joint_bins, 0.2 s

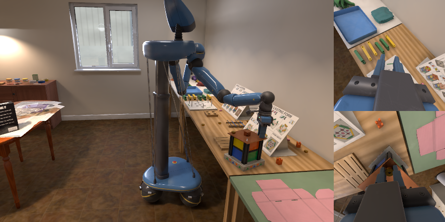R joints 80 54 53 0 -108 -51, 193 -836 995, -1 0 -100, -48 -88 0, 22. L joints 30 20 142 0 -112 0, 481 448 1155, 66 38 -65, 50 -87 0, 26. Torso joints 675. Base. Camera -757 -1711 1523, 35 88 -31, 93 -37 1

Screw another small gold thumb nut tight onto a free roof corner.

128 129 126 128 129 212 32 128 128 128 128 128 128 70 128 128 128 128
